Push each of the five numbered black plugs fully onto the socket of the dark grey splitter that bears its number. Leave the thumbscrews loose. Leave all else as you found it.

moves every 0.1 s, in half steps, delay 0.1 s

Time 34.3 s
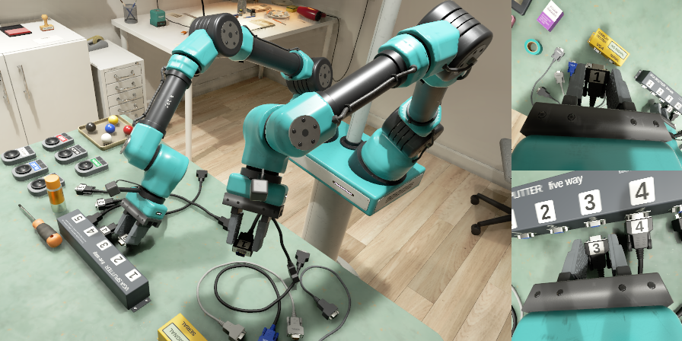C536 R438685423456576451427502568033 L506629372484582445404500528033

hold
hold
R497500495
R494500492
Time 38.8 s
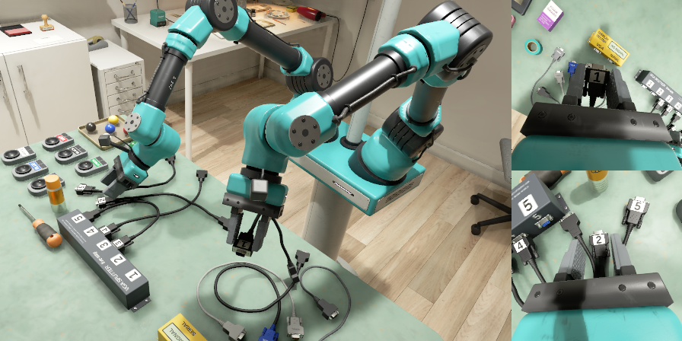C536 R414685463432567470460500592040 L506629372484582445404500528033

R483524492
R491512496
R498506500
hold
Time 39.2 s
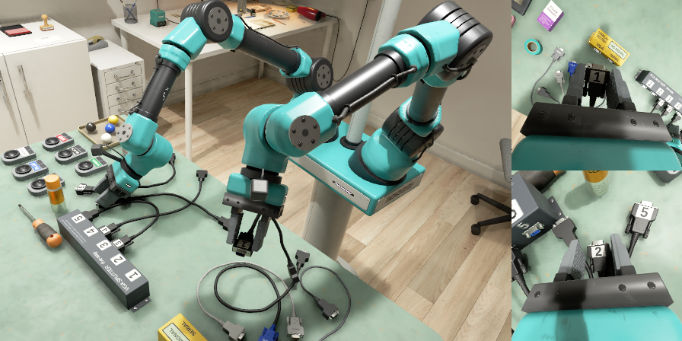C536 R411689461432566470460500592040 L506629372484582445404500528033

R500502500500502500460
hold
hold
hold
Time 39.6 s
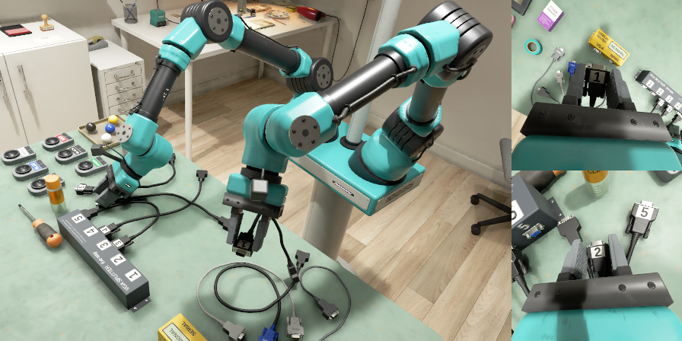C536 R411689461431566470461501592033 L506629372484582445404500528033

hold
hold
R502488499
R503468497
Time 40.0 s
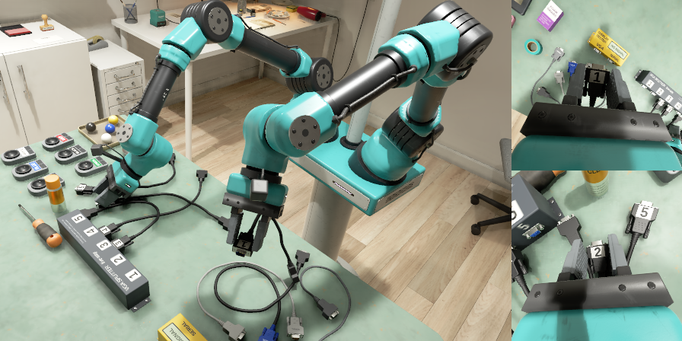C536 R411688461431566470461501592033 L506629372484582445404500528033

R504444493
R509430488500498498500
R526432469500492498500
R541446448500488500500
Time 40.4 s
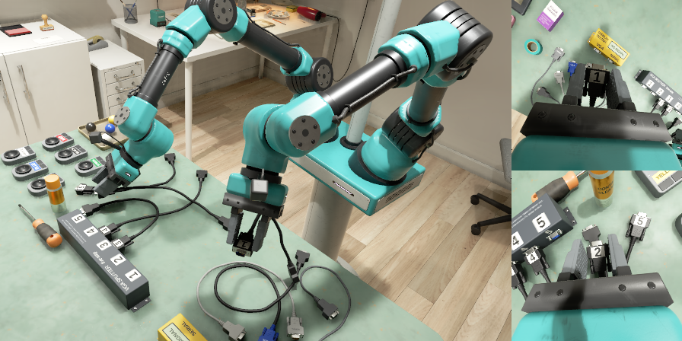C536 R414674458432567469458500591033 L506629372484582445404500528033

R556474431500484500500
R563490425498480500500
R569500420498478500500
R569500420498478500500
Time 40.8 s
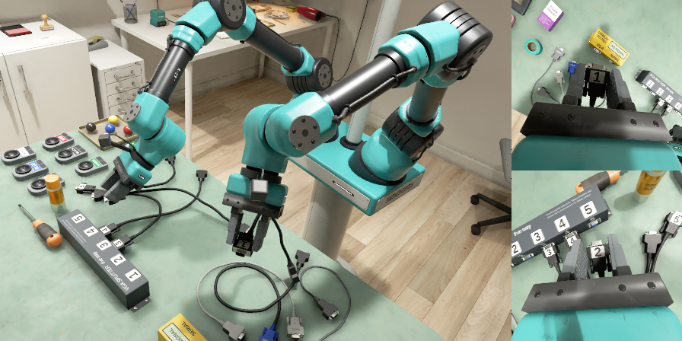C536 R425671444436566461448501585033 L506629372484582445404500528033

R569500420498480500500
R571498418500478500500
R571502420500478500500
R561502426498480500500
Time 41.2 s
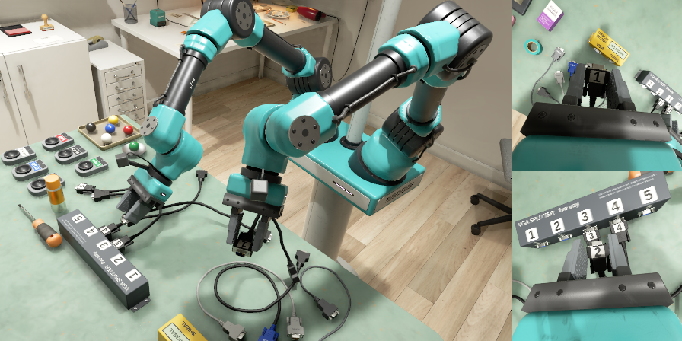C536 R442671424444566450434501575033 L506629372484582445404500528033

R546520437498484500500
R524536452498490500500
R505546470
R494544484500498500500
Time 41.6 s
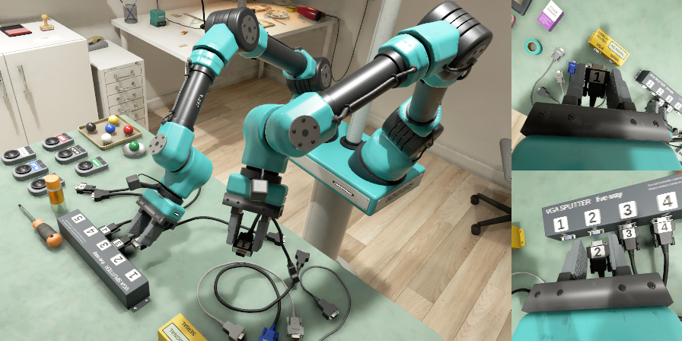C536 R449677413449566445428502569033 L506629372484582445404500528033

R490538491
R491530494
R497516495
hold
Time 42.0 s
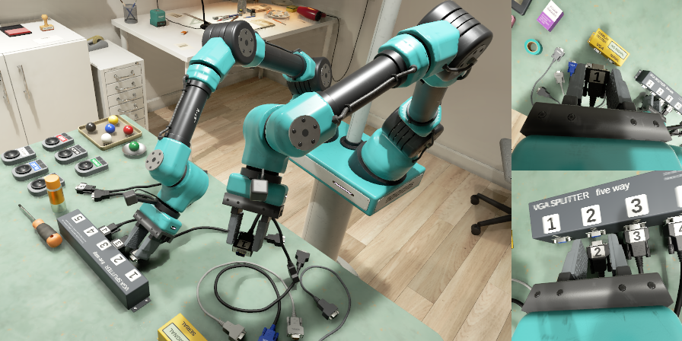C536 R447684412449566445428502569033 L506629372484582445404500528033

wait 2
R497500497
R494500492
R494500492
R494498492
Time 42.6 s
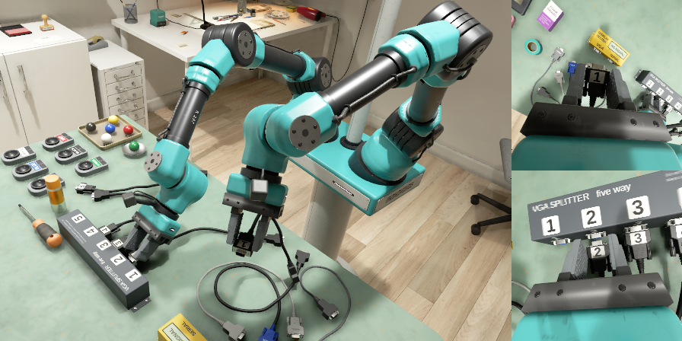C536 R446684411449566445428502569033 L506629372484582445404500528033

R494500492
R492500492
R490500489
R489500487
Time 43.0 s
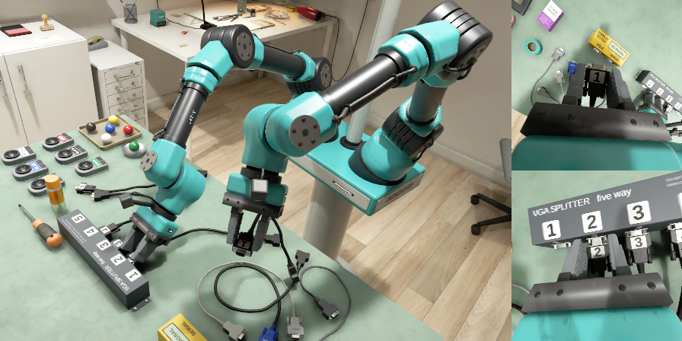C536 R445684410449567445428501569033 L506629372484582445404500528033

R489500487
hold
R493500494
R499500498
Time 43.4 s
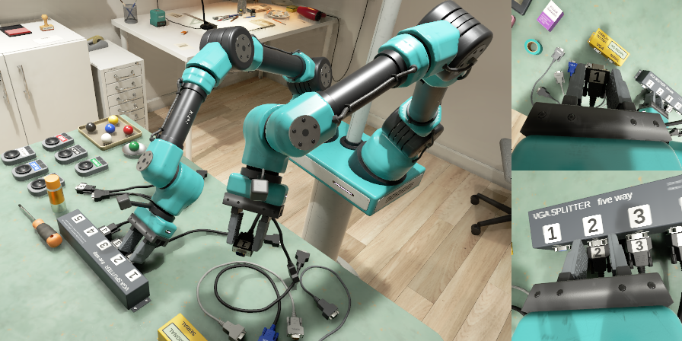C536 R445684409449567446428501569033 L506629372484582445404500528033

R500500500
R501500502
hold
hold
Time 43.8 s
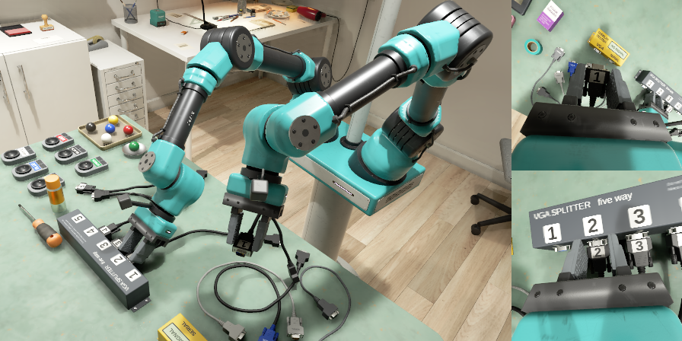C536 R445684409449566445428502569033 L506629372484582445404500528033

hold
R499500498
R495500495502498499500
R494500492
R490500491
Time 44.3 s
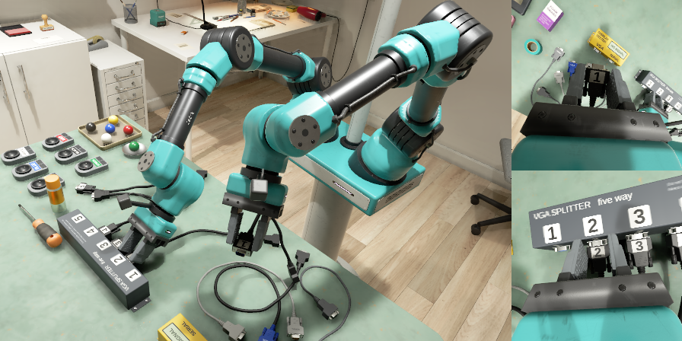C536 R445684409450567445427501568033 L506629372484582445404500528033

hold
hold
R493500494
R497500497
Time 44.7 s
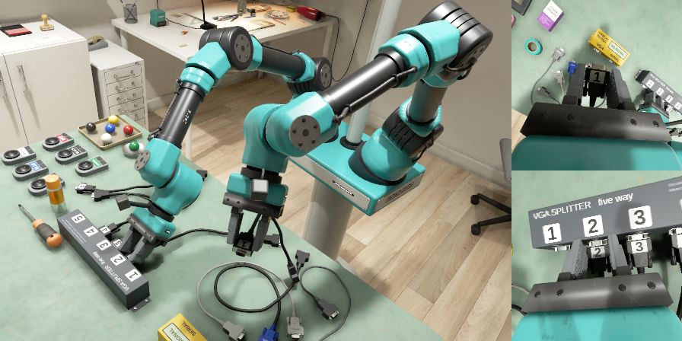C536 R445684409450568446427501568033 L506629372484582445404500528033

R500500500
R501500502498500501500
hold
hold
